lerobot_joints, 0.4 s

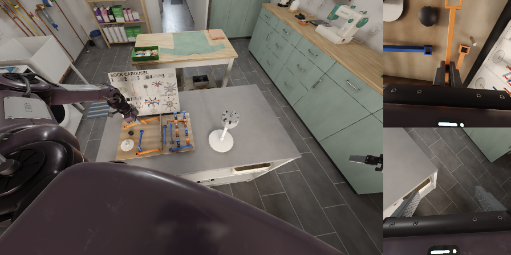R joints 26 119 -32 129 -51 -9 123, 431 -465 1224, 51 -23 -83, -12 -97 20, 110. L joints 82 71 -126 69 -39 22 -138, 442 522 928, 14 -19 -97, 81 58 0, 7. Torso joints 913. Base. Head 22 57. Camera 120 27 1610, 50 20 -84, 37 -93 0
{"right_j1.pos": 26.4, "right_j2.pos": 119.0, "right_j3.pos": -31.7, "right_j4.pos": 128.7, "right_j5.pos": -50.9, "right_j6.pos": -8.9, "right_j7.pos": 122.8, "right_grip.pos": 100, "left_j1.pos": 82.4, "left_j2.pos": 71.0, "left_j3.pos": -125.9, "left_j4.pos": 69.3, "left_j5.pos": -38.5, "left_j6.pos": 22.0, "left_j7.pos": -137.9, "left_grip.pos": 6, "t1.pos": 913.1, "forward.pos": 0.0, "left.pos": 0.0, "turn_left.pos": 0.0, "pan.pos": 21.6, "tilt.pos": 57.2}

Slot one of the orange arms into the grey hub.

{"right_j1.pos": 26.2, "right_j2.pos": 118.8, "right_j3.pos": -31.6, "right_j4.pos": 128.6, "right_j5.pos": -51.0, "right_j6.pos": -8.9, "right_j7.pos": 122.7, "right_grip.pos": 100, "left_j1.pos": 92.9, "left_j2.pos": 76.9, "left_j3.pos": -123.2, "left_j4.pos": 80.0, "left_j5.pos": -50.9, "left_j6.pos": 16.1, "left_j7.pos": -139.5, "left_grip.pos": 0, "t1.pos": 913.1, "forward.pos": -0.1, "left.pos": 0.0, "turn_left.pos": 0.0, "pan.pos": 21.8, "tilt.pos": 57.2}
